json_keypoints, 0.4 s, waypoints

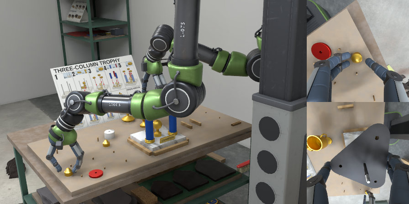R 449 75 207, 0 0 -100, -100 2 0, 125, tips 0 -71 146, 12 71 147, -12 71 147. L 422 456 47, 0 0 -100, 58 81 0, 36, tips 0 27 146, 12 -26 147, -12 -26 147. Base. Camera -659 840 638, 78 -54 -32, -58 -82 -4
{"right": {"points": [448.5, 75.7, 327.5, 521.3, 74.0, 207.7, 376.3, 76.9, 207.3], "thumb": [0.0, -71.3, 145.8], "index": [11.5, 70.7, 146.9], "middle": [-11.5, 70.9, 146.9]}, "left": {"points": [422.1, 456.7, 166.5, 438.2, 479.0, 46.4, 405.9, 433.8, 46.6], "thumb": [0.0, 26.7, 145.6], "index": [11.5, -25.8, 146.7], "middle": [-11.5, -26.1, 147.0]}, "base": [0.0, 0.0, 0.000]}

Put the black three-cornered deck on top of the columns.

{"right": {"points": [448.5, 75.2, 322.0, 513.5, 73.9, 201.9, 383.1, 75.9, 202.1], "thumb": [0.0, -54.2, 150.2], "index": [11.5, 55.8, 150.7], "middle": [-11.5, 55.8, 150.8]}, "left": {"points": [422.6, 457.9, 156.4, 438.2, 478.9, 36.0, 405.8, 433.4, 36.8], "thumb": [0.0, 27.3, 145.7], "index": [11.5, -25.8, 146.9], "middle": [-11.5, -26.4, 147.1]}, "base": [0.2, -0.4, 0.000]}
